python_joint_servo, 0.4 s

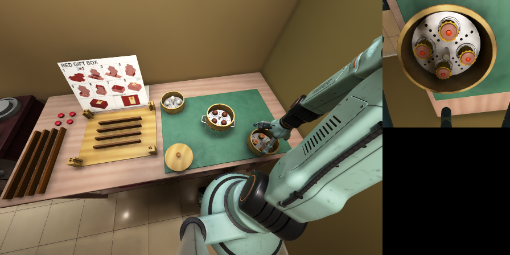R joints 44 18 136 7 23 -10, 238 -235 98, 0 0 -100, 76 -65 0, 142, tips 0 -90 142, 79 45 141, -79 46 141. Torso joints 321. Base. Camera 33 200 705, 48 -8 -87, -16 -99 0
arm.servo_j([0.771, 0.323, 2.376, 0.125, 0.396, -0.179])
arm.gripper.move(0.142)
arm.move_thumb(0.000, -0.090, 0.142)
arm.move_index(0.079, 0.045, 0.141)
arm.move_middle(-0.079, 0.046, 0.141)
torso.move(0.321)
base.move(0.000, 0.000, 0.000)

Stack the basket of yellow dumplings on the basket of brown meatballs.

arm.servo_j([0.767, 0.391, 2.381, 0.152, 0.323, -0.203])
arm.move_thumb(0.000, -0.086, 0.145)
arm.move_index(0.074, 0.043, 0.145)
arm.move_middle(-0.074, 0.043, 0.145)
